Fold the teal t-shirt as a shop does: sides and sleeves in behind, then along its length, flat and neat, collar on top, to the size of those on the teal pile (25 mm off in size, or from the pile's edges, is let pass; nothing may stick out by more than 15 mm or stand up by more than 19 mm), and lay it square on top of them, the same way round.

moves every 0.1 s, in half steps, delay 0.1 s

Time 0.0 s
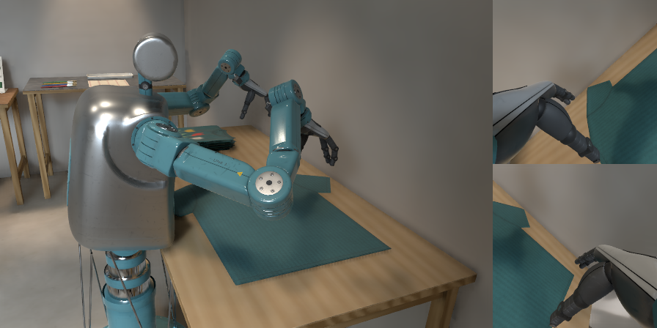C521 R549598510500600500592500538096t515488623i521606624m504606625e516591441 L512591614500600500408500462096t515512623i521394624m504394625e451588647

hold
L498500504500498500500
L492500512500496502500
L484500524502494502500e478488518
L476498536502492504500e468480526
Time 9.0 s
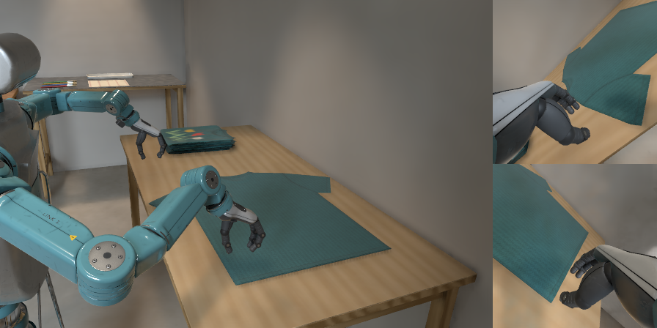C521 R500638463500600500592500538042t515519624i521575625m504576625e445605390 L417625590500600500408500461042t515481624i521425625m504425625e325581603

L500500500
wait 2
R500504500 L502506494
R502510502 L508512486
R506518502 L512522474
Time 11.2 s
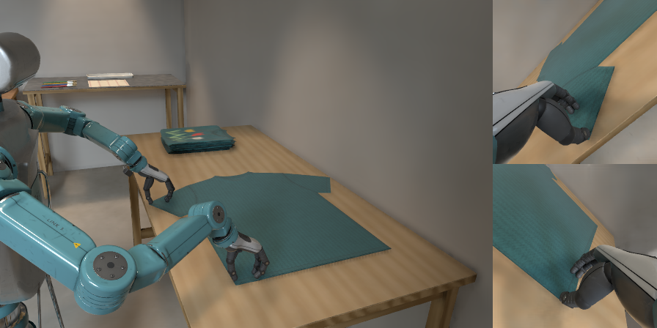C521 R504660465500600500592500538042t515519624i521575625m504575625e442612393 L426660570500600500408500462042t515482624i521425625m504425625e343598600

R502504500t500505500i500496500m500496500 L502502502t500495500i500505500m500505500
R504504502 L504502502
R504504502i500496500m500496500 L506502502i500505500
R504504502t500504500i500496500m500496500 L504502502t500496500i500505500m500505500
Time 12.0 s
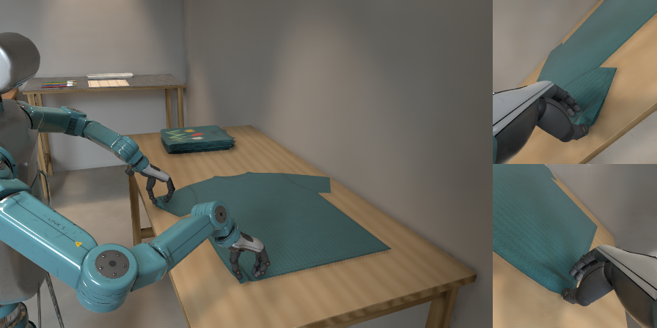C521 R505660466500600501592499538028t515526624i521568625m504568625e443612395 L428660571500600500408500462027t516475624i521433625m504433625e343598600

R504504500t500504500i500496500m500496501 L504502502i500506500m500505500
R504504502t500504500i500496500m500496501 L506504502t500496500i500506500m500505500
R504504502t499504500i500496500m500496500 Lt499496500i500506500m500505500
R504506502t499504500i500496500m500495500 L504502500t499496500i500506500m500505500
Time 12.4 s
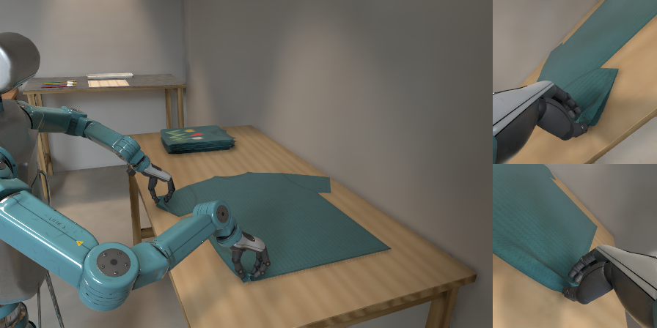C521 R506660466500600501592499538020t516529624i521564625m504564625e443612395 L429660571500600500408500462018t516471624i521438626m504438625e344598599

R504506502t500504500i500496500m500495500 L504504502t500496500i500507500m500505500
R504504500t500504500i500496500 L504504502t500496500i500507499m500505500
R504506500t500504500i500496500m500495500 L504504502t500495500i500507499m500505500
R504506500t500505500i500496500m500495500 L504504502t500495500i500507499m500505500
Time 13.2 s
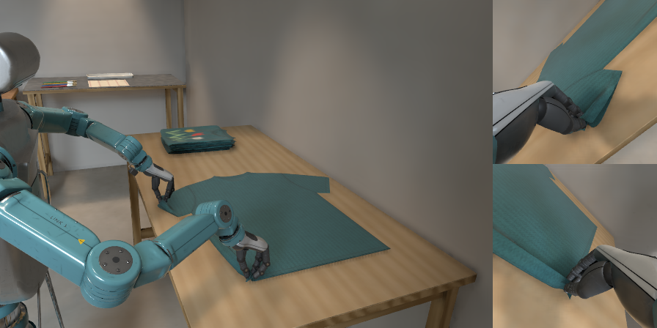C521 R508659467500600501592499538004t515536625i521555626m504554626e443612397 L430660572500600500408500462000t515464626i522450626m504449626e345598599

Rt500503499i500493499m500494500 Lt502476491i497516493m500508496
Rt500506498i500496499m500498499 Lt504463482i496524488m501512493
Rt502520493i499489495m500494496 Lt505459479i495526486m501513493
Rt504534486i498481491m501491494 Li494525486
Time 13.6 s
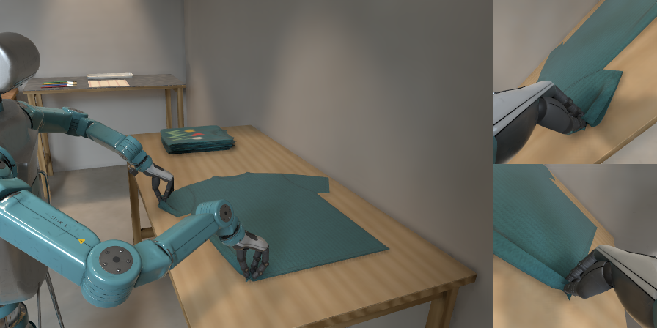C521 R508659467501600501592499538002t515535626i521552626m504551626e444612397 L430660572500600500408500462000t515463625i523452625m504453624e345598599

R500506498t505542478i497475486m501487492
Ri497475487m501487493 Lt505460479
hold
Lm500512493
hold
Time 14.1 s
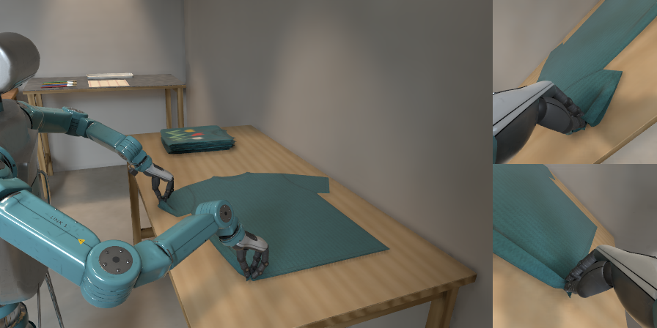C521 R508659467500600501592500538000t516537625i522551626m506551625e444612397 L430660572500600500408500462000t515462625i522451625m505452625e345598599

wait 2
R498502498 L498500500
R494498496 L494496498
R490494494e496506492 L490490496
R484488492 L484486494
R476488490 L476488490
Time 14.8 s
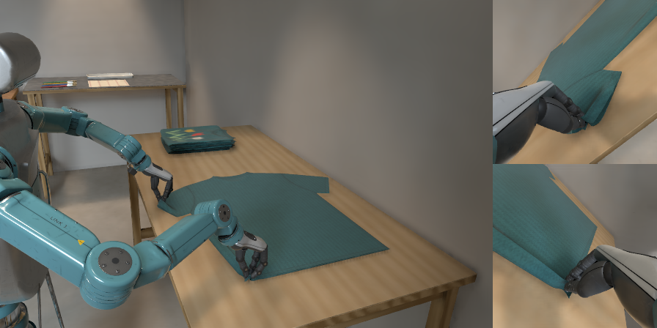C521 R507659466500600500592500538000t516538625i522551626m506551625e443612396 L429659571500600500408500462000t515462625i522451625m504452625e344598600

R470490488 L470490488
R466494486 L466494486
R464498486 L464498486
R464500486 L464500486
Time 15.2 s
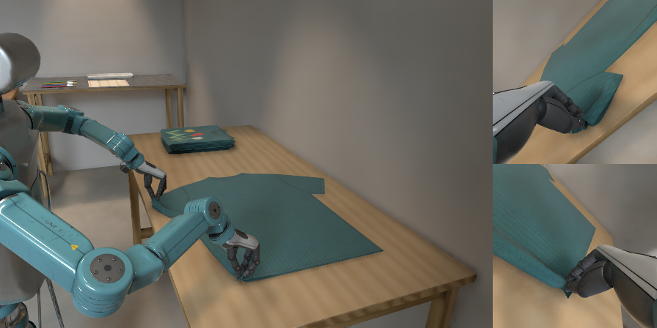C521 R501657464500600500592499538000t515538625i522551626m506551625e441612391 L423656569500600500408500462000t515462625i522451625m504452625e340597600

R466500486 L466500486
R466500486 L466500486
R466500486 L466502486
R468500486 L468500486
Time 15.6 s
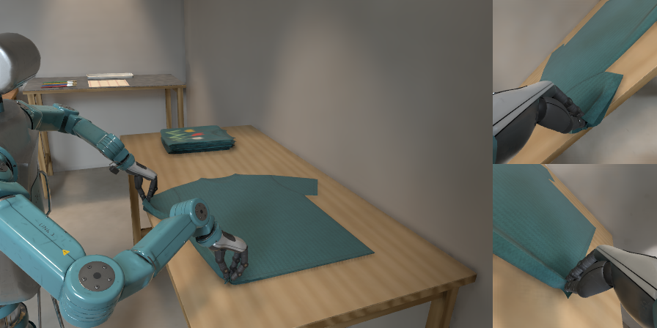C521 R494657461500600500592499538000t515538625i522551626m506551625e439612385 L416656566500600500408500462000t515462625i522451625m504452625e336596601

R472500488 L470500488
R478500490t505540479 L476500490
R482502494 L480502494
R486502494 L486502494
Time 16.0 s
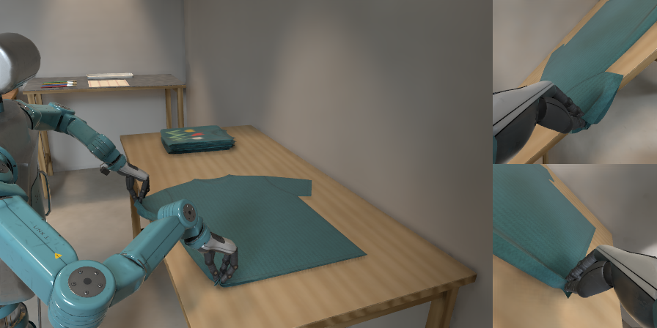C521 R488657458500600500592500538000t515538625i522551626m506551625e437612381 L410656563500600500408500462000t515462625i522451625m504452625e332595601

R490500496 L492500496
L496500498
hold
hold
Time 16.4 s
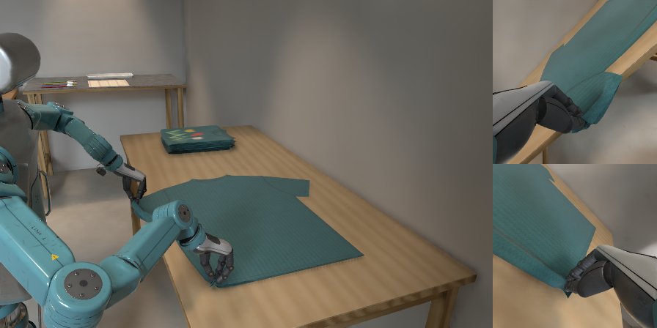C521 R486657457500600500592500538000t515538625i522551626m506551625e436612379 L408657562500600500408500462000t515462625i522451625m504452625e331595601

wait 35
L500498500
R500498500 L502490502
R502494500 L504480502
R504490502 L510468504
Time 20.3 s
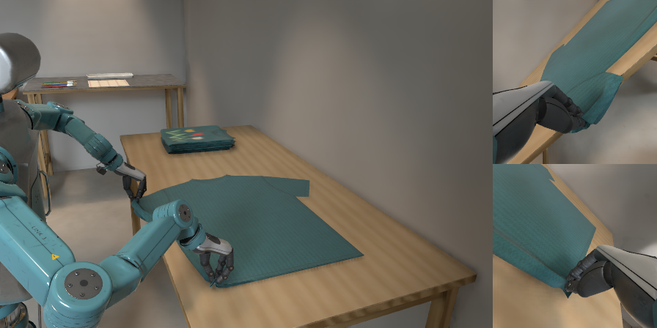C521 R486656458500600500592500538000t516538625i522551626m506551626e436612379 L408655563500600500408500462000t515462625i522451625m504452625e331595601

R506488502 L518456508e512478504
R508486504 L530444512
R510484504 L540438516
R512482504 L546440519
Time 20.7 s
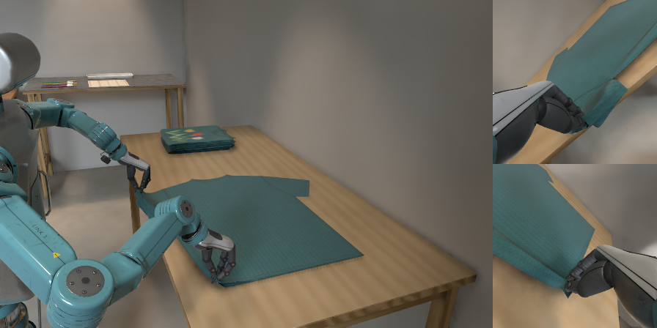C521 R487654458500600500592500538000t516538625i522551626m506551626e437611380 L413645564500600500408500462000t515462625i522451625m504452625e333591602

R514482504 L548442521
R514484506 L548446521
R514486506 L550448521
R516486506 L550448521
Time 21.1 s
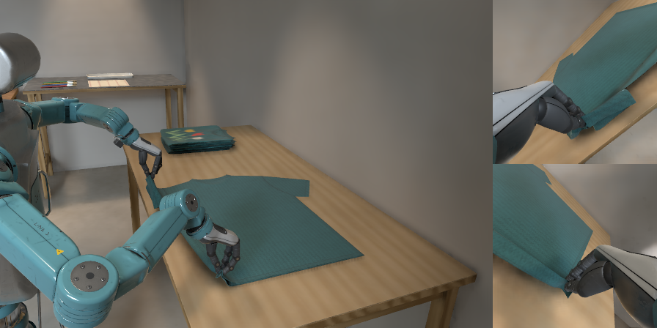C521 R490650459500600500592500538000t516538625i522551626m506551626e438610382 L423634569499600500408499462000t515462625i522451625m504452625e339588602

R516488506 L550446521
R518490508 L554448523
R518490508 L558452523
R516492508 L560460525500500498500
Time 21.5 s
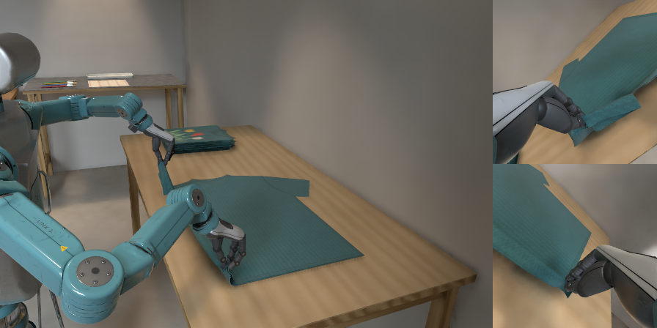C521 R493648460500600500592500538000t516538625i522551626m506551626e440609384 L432624573499600500408499462000t515462625i522451625m504452625e348586601

R516494506 L558468525e542484490
R514496504 L550478521
R512498504 L542486518
R508500504 L532494514
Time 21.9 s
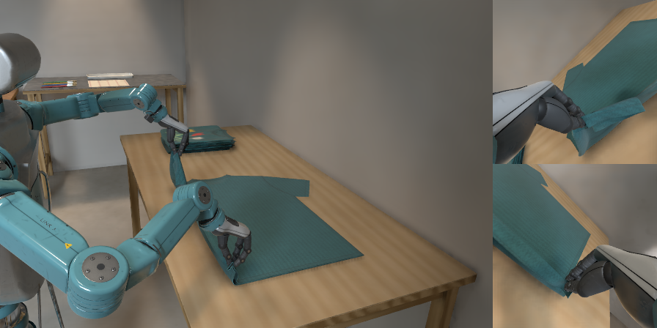C521 R496647462500600500592500538000t516538625i522551626m506551626e442608387 L444617577500600500408500462000t515462625i522451625m504452625e356583599

R506500504 L522498508
L512500504
hold
hold
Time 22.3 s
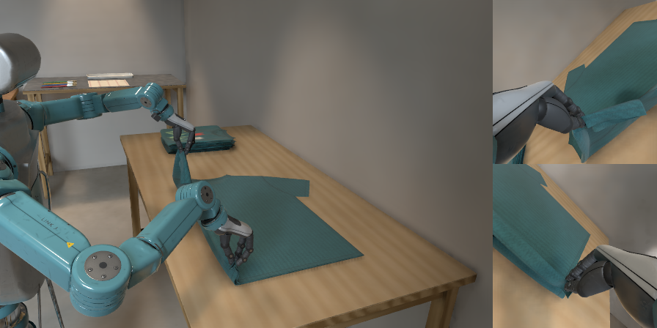C521 R497647463500600500592500538000t516538625i522551626m506551626e442608388 L449616579500600500408500462000t515462625i522451625m504452625e360583598

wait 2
R498500498 L498500500 B502500500
R494500496 L494500498 B503500500
R492502496 L490500496 B505500500
R488500496 L486500494 B507500500
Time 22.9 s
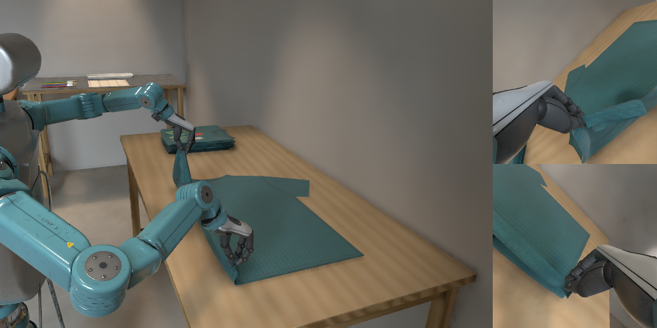C521 R498647462500600500592500538000t516538625i522551626m506551626e443608388 L449616580500600500408500462000t515462625i522451625m504452625e360583598

R484500494 L484500494 B508500500
R482502492 L482500492 B510500500
R478500490 L478500492 B511500500
R476500490 L478500490 B512500500
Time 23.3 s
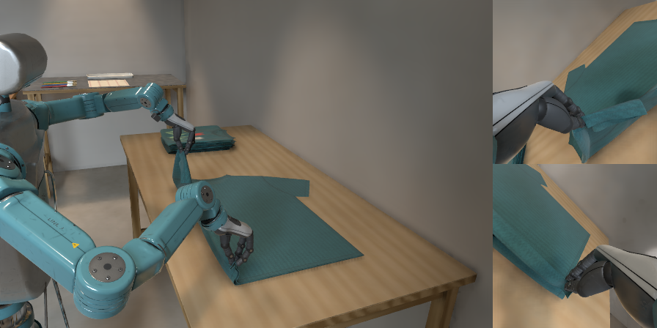C521 R498647462500600500592500538000t516538625i522551626m506551626e445608387 L449616579500600500408500462000t515462625i522451625m504452625e361583601

R474500490 L474500490500500502500 B513500500
R472500488 L472500488 B515500500
R470500488 L470500488 B516500500
R470500488 L470500488 B516500500
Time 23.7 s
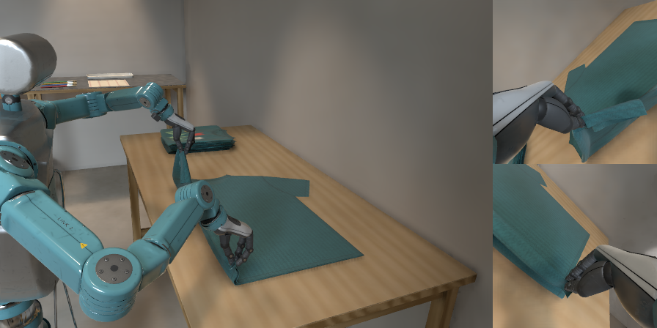C521 R497647462500600500592500538000t516538625i522551626m506551626e448608385 L449616579500600500408500462000t515462625i522451625m504452625e363583604

R470500488 L468500488 B516500500
R470500486 L468500488 B516500500
R470502488 L470500488 B516500500
R470502488 L472500488 B515500500
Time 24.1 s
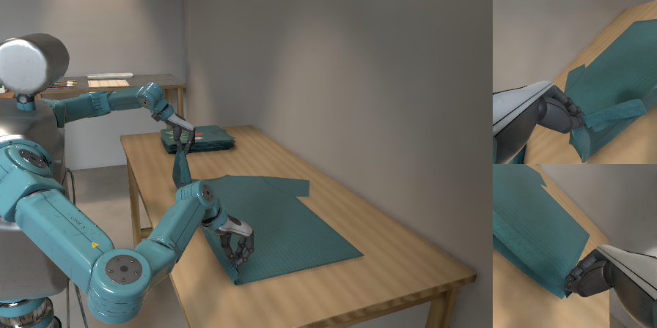C521 R498647462500600500592500538000t516538625i522552626m506552626e452607383 L449616580500600500408500462000t515462625i522451625m504452625e365583608

R470500488 L472500488 B514500500
R472498488 L472500488 B514500500
R474500490 L474500490 B513500500
R478502492 L478500492 B512500500
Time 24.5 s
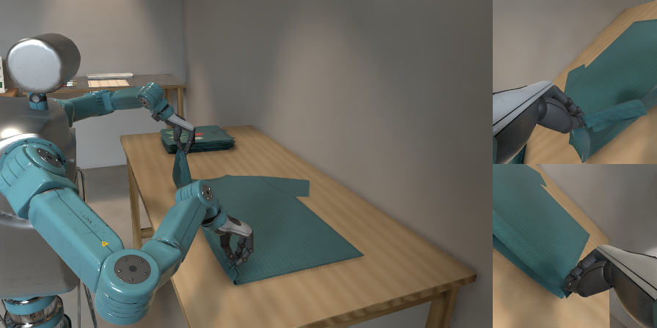C521 R497647462500600500592500538000t516538625i522552626m506551626e456606382 L449616579500600500408500462000t515462625i522451625m504452625e367583611

R480500492 L480500492 B510500500
R482500492 L482500492e484490504 B509500500
R486500494 L486500494e486492504 B507500500
R490500496 L490498496 B506500500
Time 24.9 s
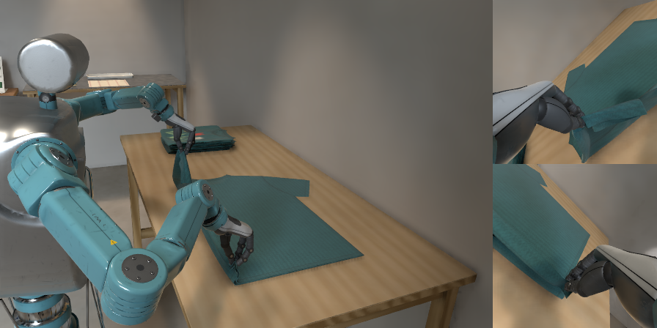C521 R498647463500600500592500538000t516538625i522552626m506551626e459605381 L449616580500600500408500462000t515462625i522451625m504452625e368582613

R492500496 L492500496 B504500500
hold
hold
hold
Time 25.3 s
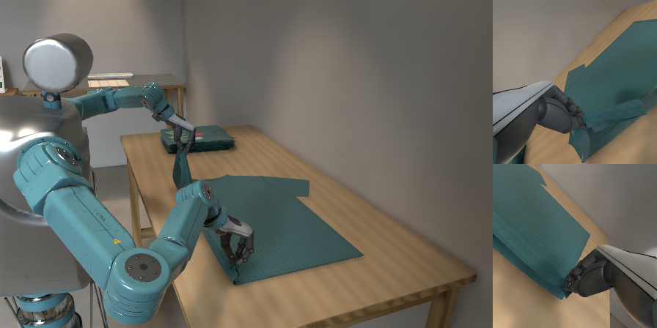C521 R498647462500600500592500538000t516538625i522552626m506551626e460605381 L450616579500600500408500462000t515462625i522451625m504452625e369582614

hold
hold
hold
hold
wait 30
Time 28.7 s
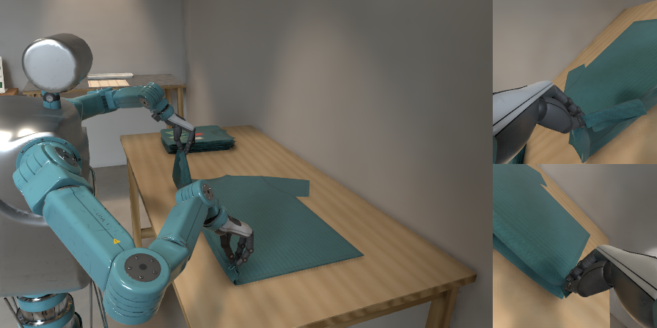C521 R498647462500600500592500538000t516539625i522552626m506551626e460605381 L449616579500600500408500462000t515462625i522451625m504452625e369582614

R502500500 L508500504
R504500502500500502500 L520502508500500502500
R510502504498500504500 L534506514498500504500
R514502506498500506500 L544512518498500506500
R516504506496500506500 L554522523498500506500
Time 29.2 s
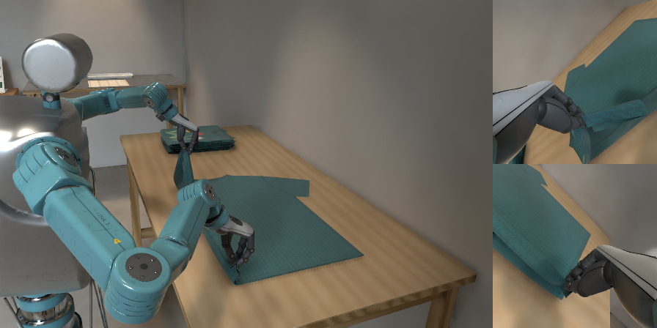C521 R498647463499600500592501538000t516539625i522552626m506551626e460605382 L452616581499600500408499462000t515462625i522451625m504452625e372582614

R518504508496500508500 L562532525496500508500
R520508508496500508500 L562542527496500508500
R520510508496500508500 L558548525498500508500
R518510508498500508500 L552552523498500508500
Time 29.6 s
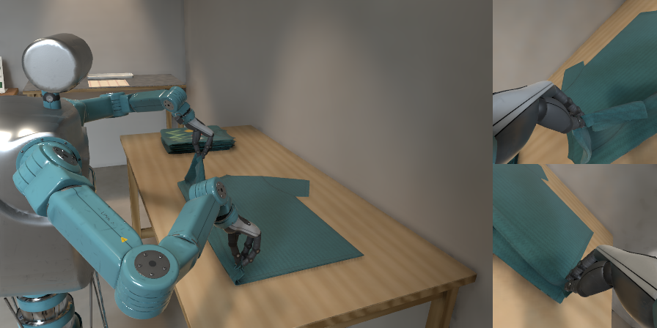C521 R502648464493600497592508538000t516539625i522552626m506551626e463606386 L465623586492600496408491462000t515462625i522451625m504452625e382585611

R516512508498502508500 L550552521496500506500
R516514506496500508500 L550552521496500506500
R514514506496500508500 L548552521498500508500e544512478
R514514506496500508500 L548554521498500508500e546510477
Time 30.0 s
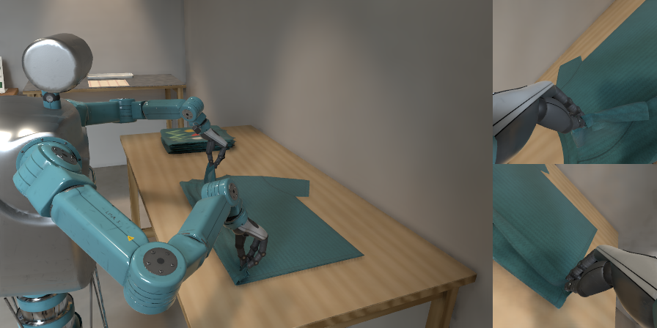C521 R505651466487599495592514538000t516539625i522552626m506551626e465607390 L476634590486599494409485462000t515462625i522451625m504452625e391589607

R514516506496500510500 L548554521498500506500
R512516506496500508500 L544556518498500506500
R510514504498500506500 L536556516498500506500
R508514502498500506500 L526550510498500506500
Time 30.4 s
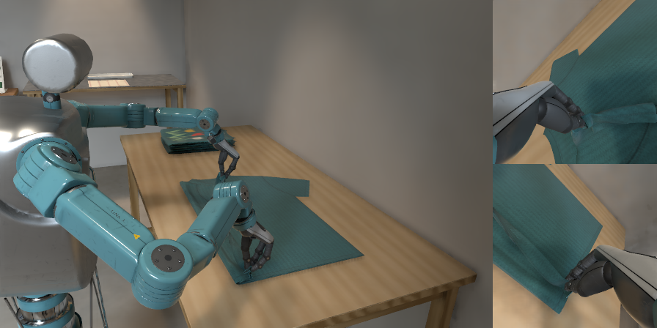C521 R508654467481598492590521537000t516539625i522552626m506551625e467609394 L485645594480598492410478463000t515462625i522451625m504452625e401592602

R508512502498500506500 L518544506498500504500
R504508502 L514532504500500502500
R502506500498500502500 L508522504
L504512502500500500500
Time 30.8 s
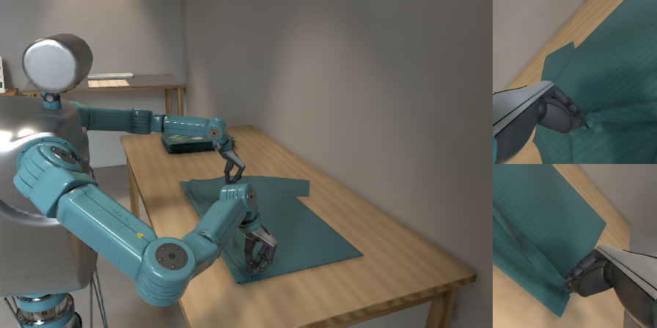C521 R509656467477597490589525537000t516539625i522552626m506551625e468609396 L489654596476597490411474463000t515462625i522451625m504452625e406596597

hold
hold
hold
R500502500
hold
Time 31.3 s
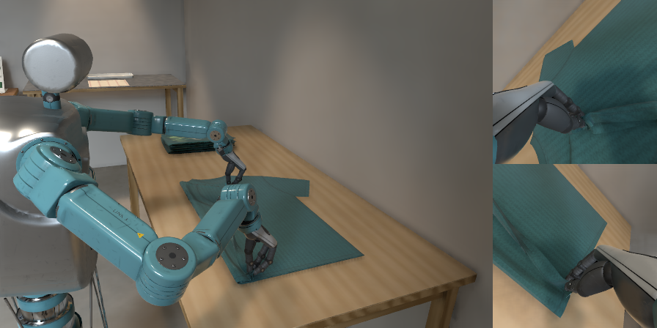C521 R509656467477597490589526537000t516539625i522552626m506551625e468609397 L490656596476597490411474463000t515462625i522451625m504452625e407597596

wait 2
R504500502
R506500504
R508502504 L500502500
R508502502 L502502500
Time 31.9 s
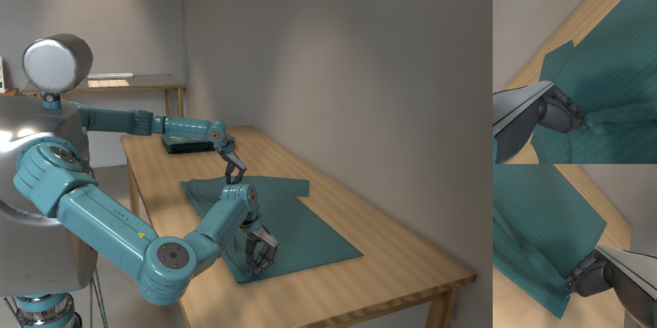C521 R510657468476597490589526537000t516539625i522552626m506551625e468609397 L490656596476597490411474463000t515462625i522451625m504452625e407597596

hold
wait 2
R502500500t504538480i497475487m499488493 Lt505461479i495525486m501511493
Rt502524489i498487494m499498497 L502500502t503476488i498512494m500501497
R504500502t500497498i499509499m499513499 L504500502t501502498i499490500m500483501
